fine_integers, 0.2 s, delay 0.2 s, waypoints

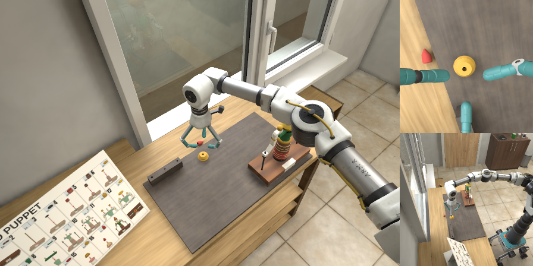R 747 -256 92, -1 0 -100, -64 77 1, 49, tips 0 -30 171, 27 15 174, -27 16 175. Base. Camera 232 157 950, 51 -40 -76, -68 -73 -7
74697,-25570,9182,10703,-29458,-92,4865,0,-3037,17139,2665,1548,17352,-2682,1552,17454,0,0,0

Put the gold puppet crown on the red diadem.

75246,-25178,4842,10742,-29532,-26,5076,0,-3192,17131,2750,1567,17090,-2756,1593,17072,-46,-60,1
